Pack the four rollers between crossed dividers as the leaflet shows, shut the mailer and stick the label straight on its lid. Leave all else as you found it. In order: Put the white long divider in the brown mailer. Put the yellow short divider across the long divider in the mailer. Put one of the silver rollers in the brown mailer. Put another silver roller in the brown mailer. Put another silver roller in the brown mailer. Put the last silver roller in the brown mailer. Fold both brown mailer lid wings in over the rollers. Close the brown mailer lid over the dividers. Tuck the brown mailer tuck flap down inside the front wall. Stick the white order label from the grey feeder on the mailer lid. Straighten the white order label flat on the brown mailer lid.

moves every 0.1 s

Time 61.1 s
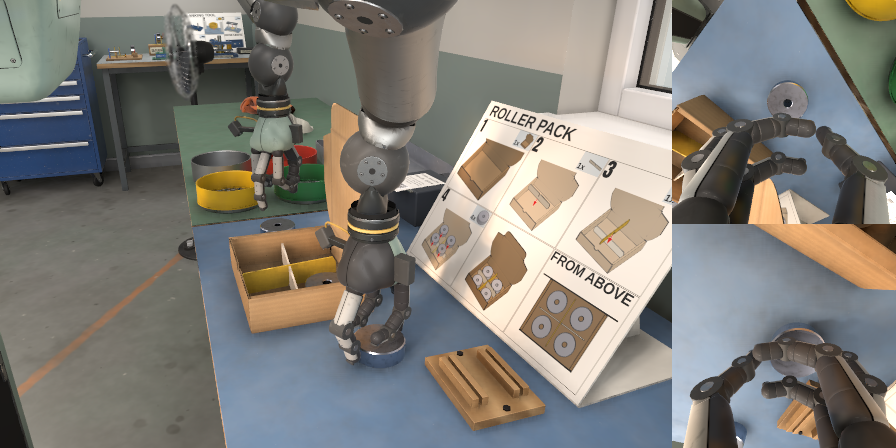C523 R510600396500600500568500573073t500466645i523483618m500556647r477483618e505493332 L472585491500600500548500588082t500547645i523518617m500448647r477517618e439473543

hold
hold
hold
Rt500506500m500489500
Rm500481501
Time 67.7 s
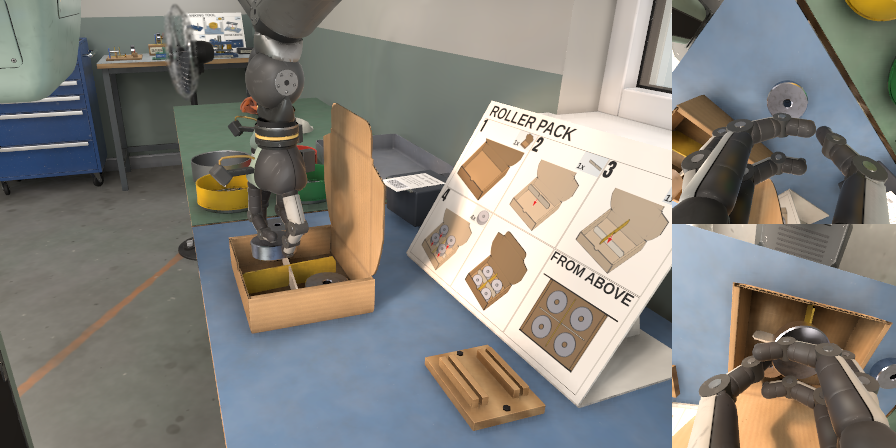C523 R477583436499600500437499578061t500479643i523483618m500557650r477483618e509480377 L472585491500600500548500588082t500547645i523518617m500448647r477517618e440472543

R481499536502475500500e490500540
R486497527501482500500
R490497517501488501500
R495498507501494501500
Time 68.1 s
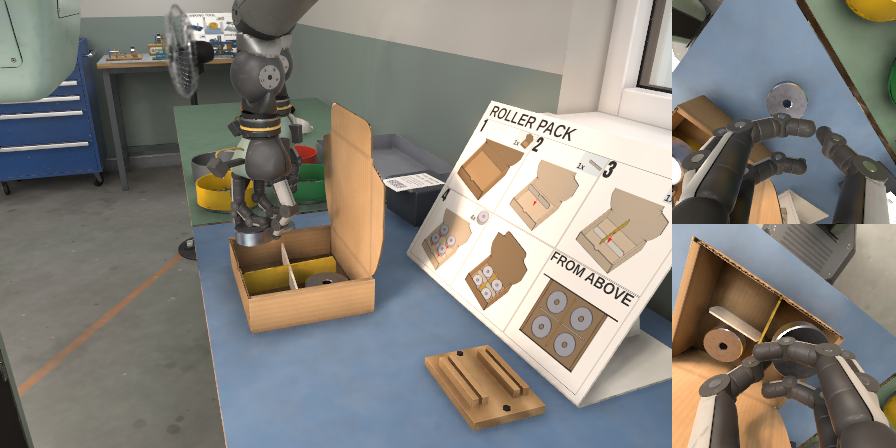C523 R470583448498600500417499556061t500479643i523483618m500557650r477483618e505480391 L472585491500600500548500588082t500547645i523518617m500448647r477517618e440472543

hold
hold
hold
hold
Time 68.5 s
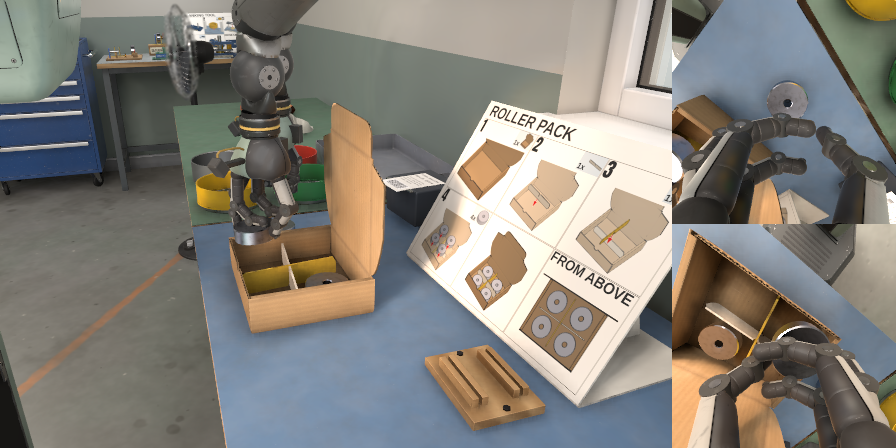C523 R470583449498600501417498555061t500479643i523483618m500557650r477483618e505480392 L472585491500600500548500588082t500547645i523518617m500448647r477517618e440472543

hold
R501508498500500499500
R502519498500500498500
R501522498
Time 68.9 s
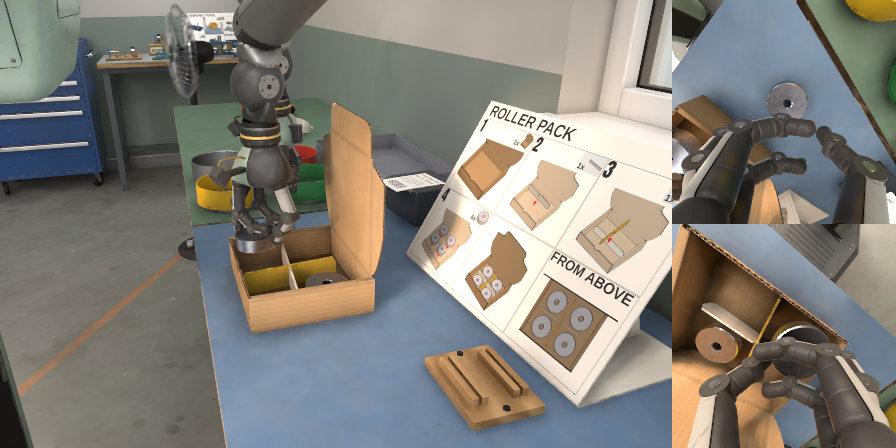C523 R471588449500600500417500555061t500479643i523483618m500557650r477483618e505483393 L472585491501600500548500588082t500547645i523518617m500448647r477517618e440472543

R500521498
R500518499
R502513498
R505506496
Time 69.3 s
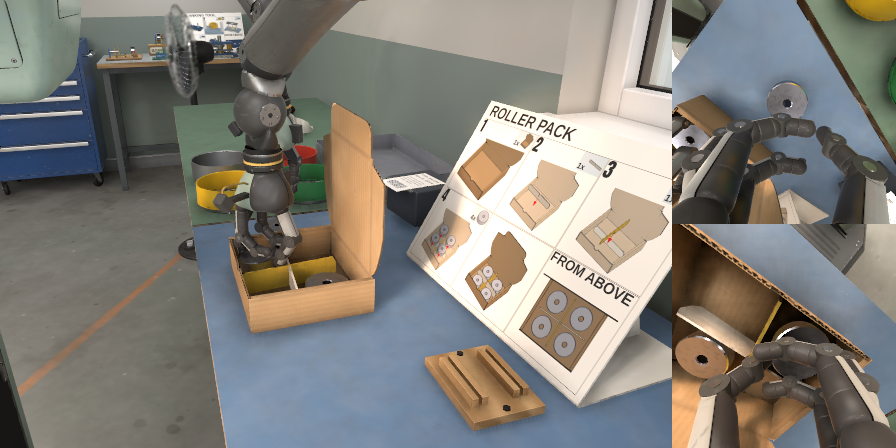C523 R471597449500600500417500555061t500479643i523483618m500557650r477483618e504489393 L472585491500600500548500588082t500547645i523518617m500448647r477517618e440472543

R507500495
R504499496
R500499499
R496501501
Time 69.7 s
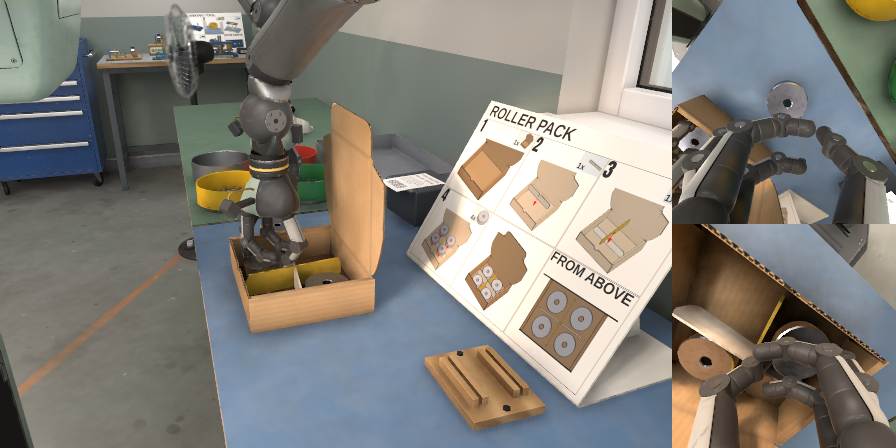C523 R473598448500600500417500555061t500479643i523483618m500557650r477483618e504489392 L472585491500600500548500588082t500547645i523518617m500448647r477517618e440472543

R494502502
R494504502
R495505501e497503506
R497503500
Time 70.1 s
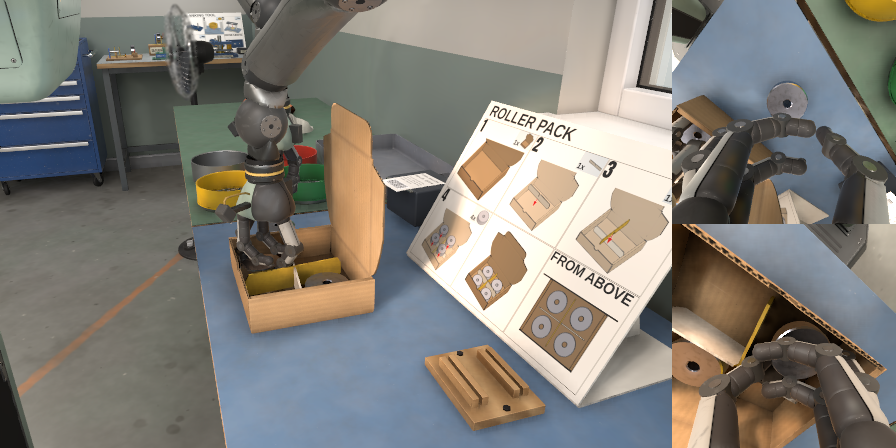C523 R471600449500600500417500555061t500479643i523483618m500557649r477483618e503491394 L472585491500600500548500588082t500547645i523518617m500448647r477517618e440472543

hold
hold
R499501499 L499499499
Rt500492500m500494501
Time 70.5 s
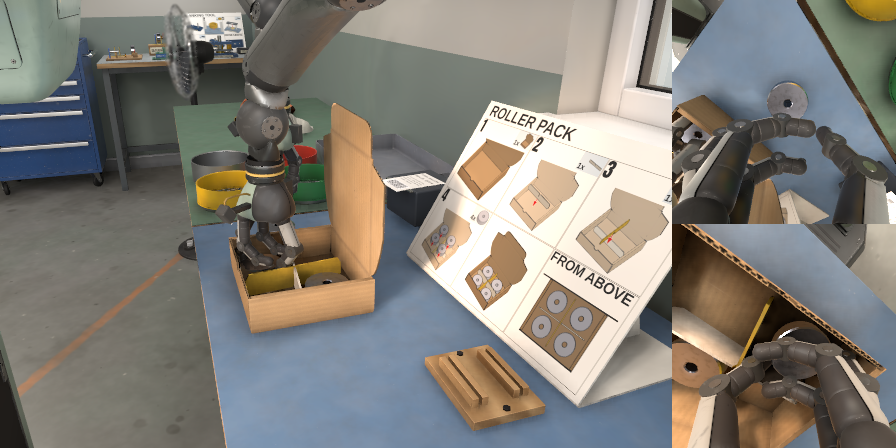C523 R471600449499600501417499555061t500479643i523483618m500558649r477483618e504491393 L472585491500600500548500588082t500547645i523518617m500448647r477517618e440472543

Rt500486500m500500501
Rt500482499
Rt500486499
R500501498t500499500m500500499
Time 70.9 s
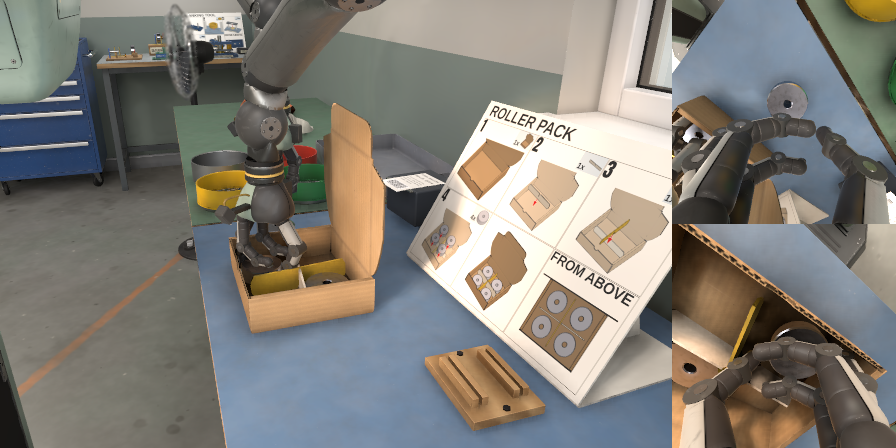C523 R471601449500600501417499555078t500463642i523483618m500558650r477483618e503491394 L472585491500600500548500588082t500547645i523518617m500448647r477517618e440472543

Rt500507500
Rt500509501
Rt500507500m500499500
hold
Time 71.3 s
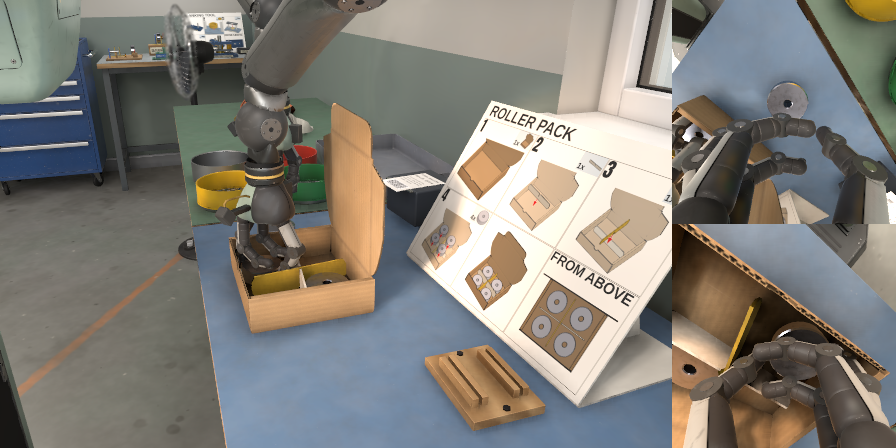C523 R471601449500600501417500555070t500471643i523483618m500559649r477483618e503491394 L472585491500600500548500588082t500547645i523518617m500448647r477517618e440472543

R499499499
hold
Rt500501500
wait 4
R500499498
hold
hold
hold
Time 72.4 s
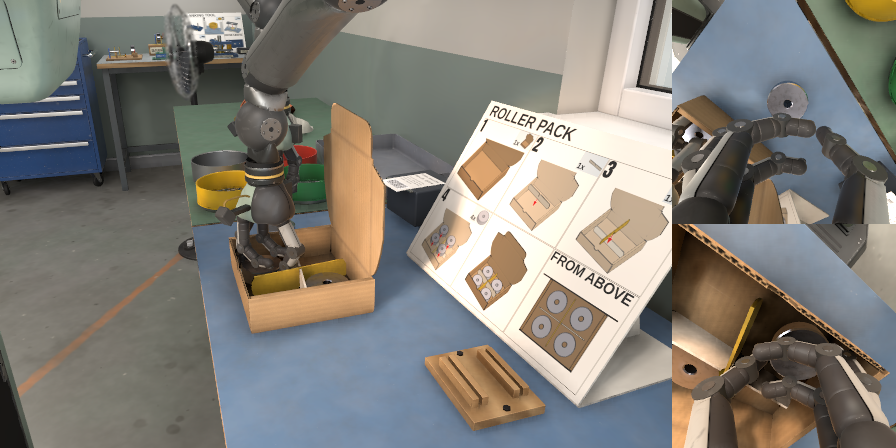C523 R471601449500600501417500555069t500472642i523483618m500559649r477483618e503491394 L472585491500600500548500588082t500547645i523518617m500448647r477517618e440472543

R500488499
R502477498
R506475496500504499500
R510479494501510498500t500499501
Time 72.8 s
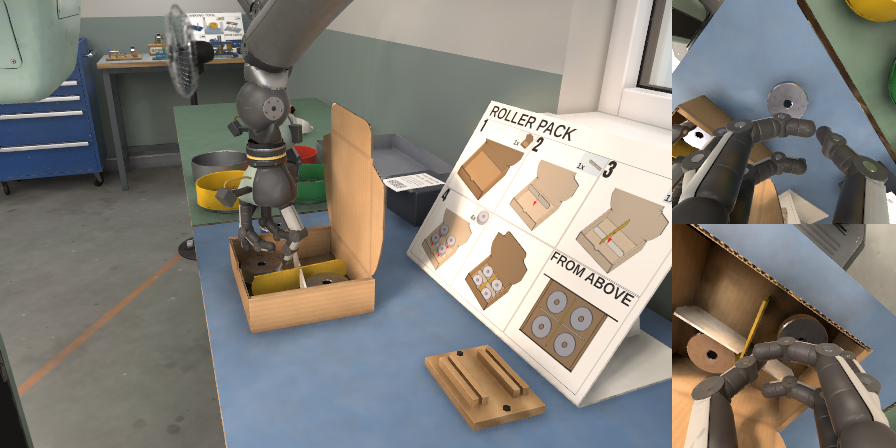C523 R473593448501600501419500559068t500472643i523483618m500558649r477483618e505486392 L472585491501600500548500588082t500547645i523518617m500448647r477517618e440472543

R515487492503517496500t500498501
R522494489504524495500t500497502
R523498488505526495500e506500480
R523499488505526495500e505499482
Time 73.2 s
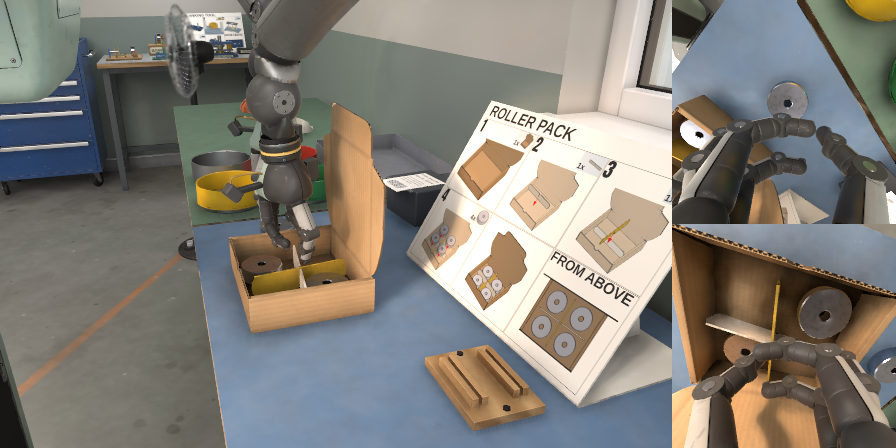C523 R483590444509599505445501583071t500470644i523483618m500558649r477483618e508485384 L472585491500600500548500588082t500547645i523518617m500448647r477517618e440472543

R521500490505525496500
R518501491505521496500
R512507493504513497500
R506513496502506499500
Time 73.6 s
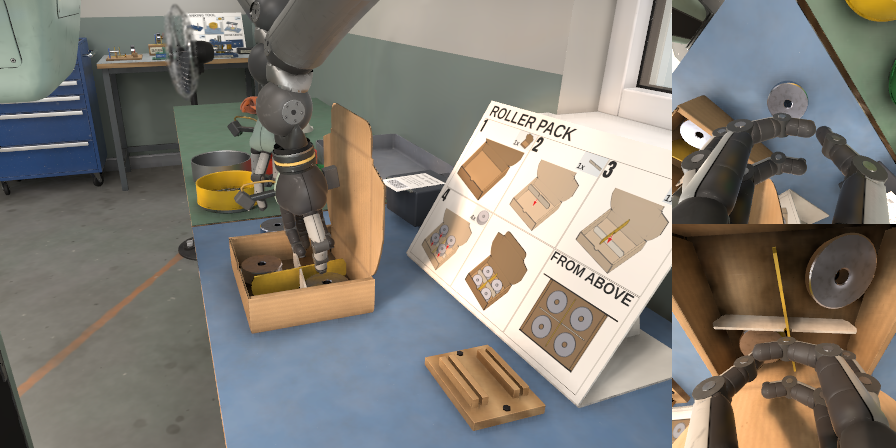C523 R490593441515598509469497595071t500469645i523483618m500558649r477483618e509487377 L472585491500600500548500588082t500547645i523518617m500448647r477517618e440472543

R502514498
R498513498500501499500
R493507497
R489502496
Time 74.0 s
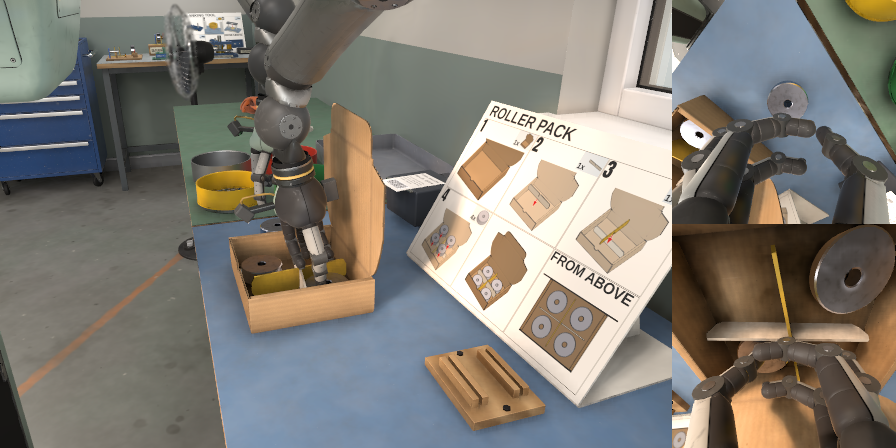C523 R489596441516598508470497595071t500470644i523483618m500558649r477483618e509490377 L472585491501600500548500588082t500547645i523518617m500448647r477517618e440472543

R487502495t500499501
R487502495
R491500496t500498502
R495498498
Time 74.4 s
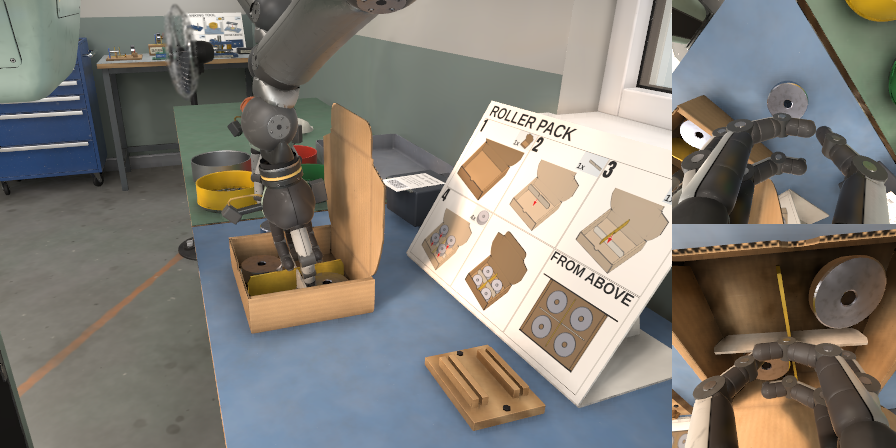C523 R485596439516598508470497595071t500469645i523483618m500558649r477483618e508491378 L472585491500600500548500588082t500547645i523518617m500448647r477517618e440472543

R499490498t500497502
R501480498
R500472496t500500499e504479494
R498469493e504476493
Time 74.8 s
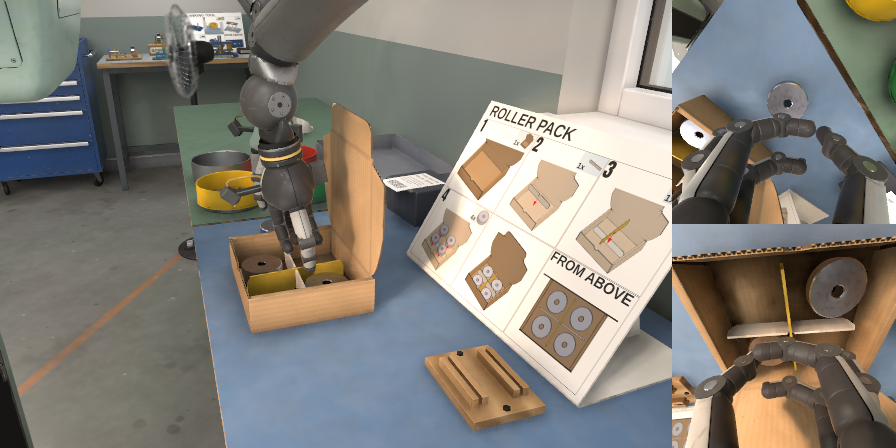C523 R486587438516598509470497595073t500467646i523483618m500558649r477483618e509486377 L472585491500600500548500588082t500547645i523518617m500448647r477517618e440472543

R498473494t500502498
R499482495t500501499
R500490498
hold
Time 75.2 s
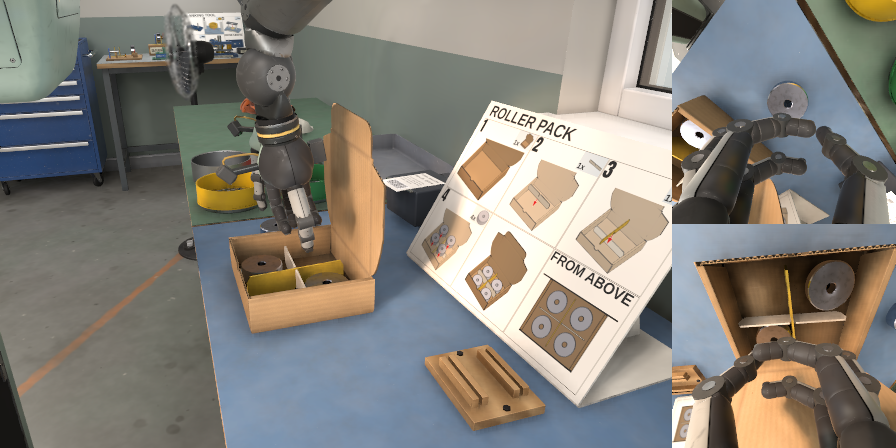C523 R486581437516598508470497595072t500469645i523483618m500558649r477483618e510480375 L472585491500600500548500588082t500547645i523518617m500448647r477517618e440472543

R499499499
hold
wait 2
Lt500511500m500508500
hold
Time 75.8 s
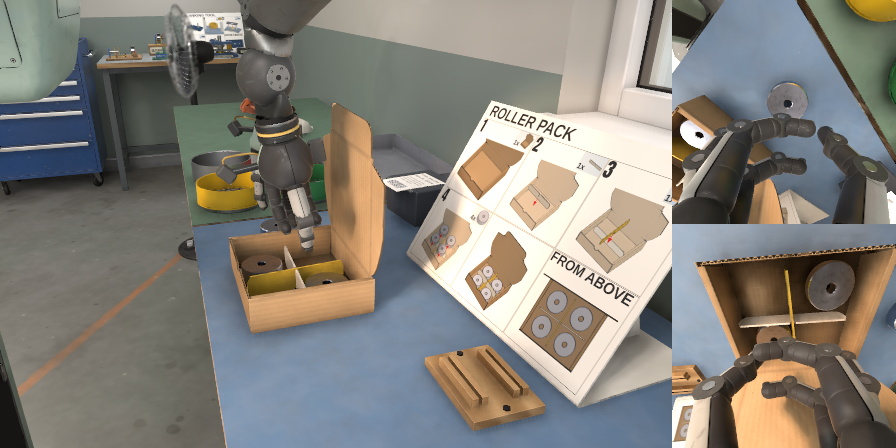C523 R485580437516598508470497595072t500469645i523483618m500558649r477483618e510480375 L472585491500600500548500588083t500551645i523518617m500451647r477517618e440472543

hold
Lt500504500
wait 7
L500499498
hold
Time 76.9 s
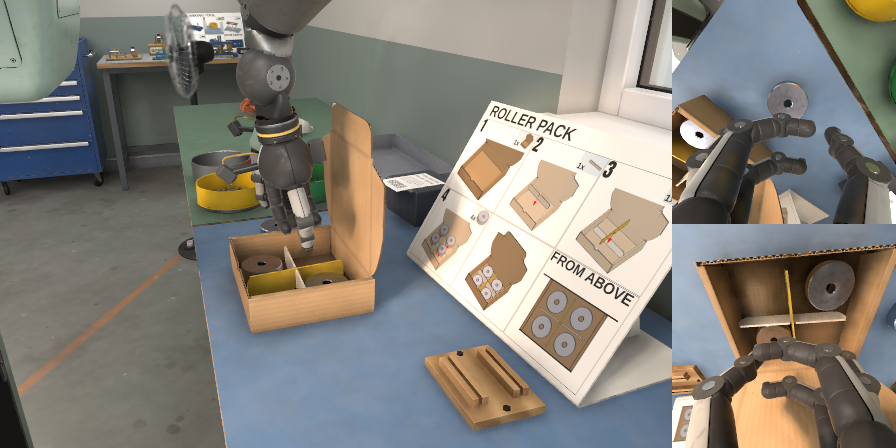C523 R485581437516598508470497595072t500469645i523483618m500558649r477483618e510480375 L472585491501600500548500588085t500558645i523518617m500455647r477517618e440472543

hold
hold
R505500486500502501500 L495512501
R511501471500504502500 L491525503
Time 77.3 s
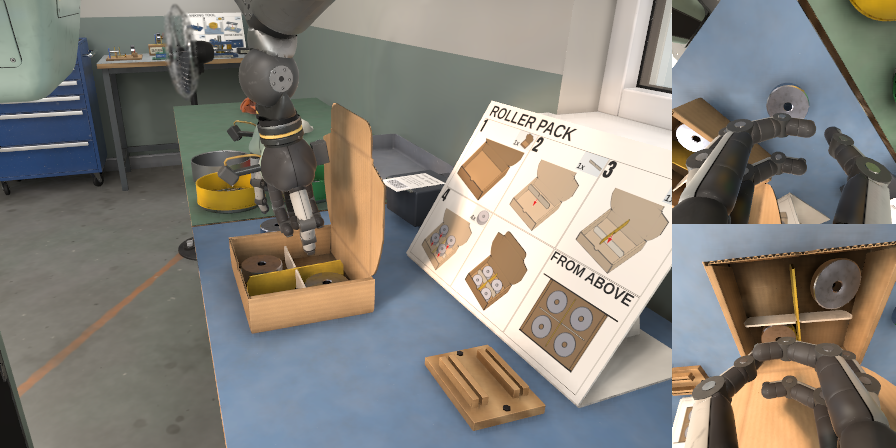C523 R487581433515599508472497596072t500469645i523483618m500558649r477483618e510480372 L471589491500600500548500588085t500558645i523518617m500455647r477517618e440474543

R517501460501506503500e503502476 L492530502e499525501
R520501453500507503500e501496443 L495529501e497529502
R522500452502507504500e497499435 L499524500500500500500e498525500
R521501449501508503500 L499518499
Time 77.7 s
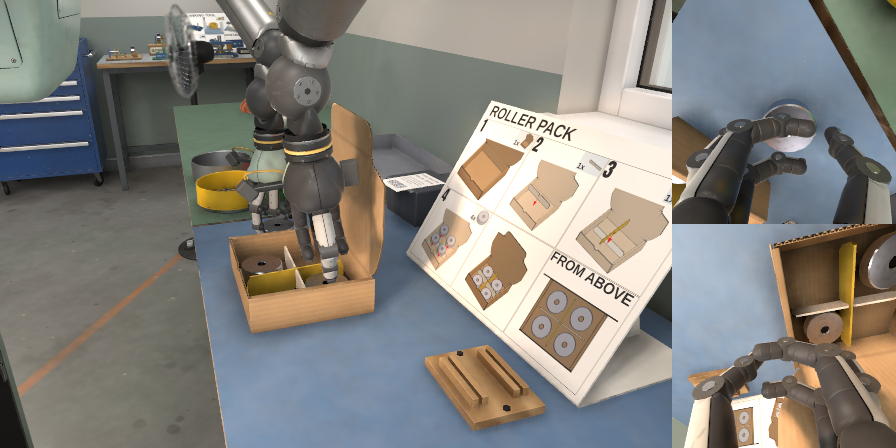C523 R496582413512599507482495598072t500469645i523483618m500558649r477483618e510478349 L469601492500600500548500588085t500558645i523518617m500455647r477517618e439485544

R520502450500508503500 L499509499
R520502451499507503500 L499502499
R520502452499507503500
R520501452499508503500e481496457
